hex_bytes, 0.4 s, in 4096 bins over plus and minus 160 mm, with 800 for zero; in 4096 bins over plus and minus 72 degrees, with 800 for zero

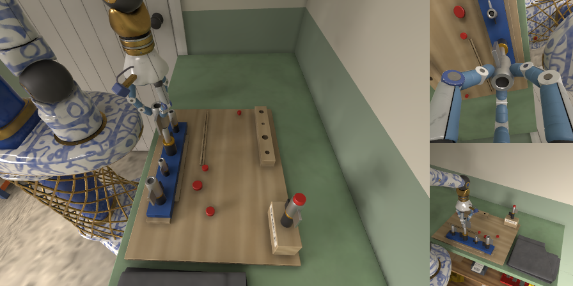R -154 342 407, 0 100 -1, -68 0 73, 27, tips 0 -19 146, 19 11 146, -20 12 146. Base. Camera 1402, -3 76 65, 100 4 0

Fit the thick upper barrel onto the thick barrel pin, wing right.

7F67FC947803810809EA28008008008008008007F67F37FD800800800
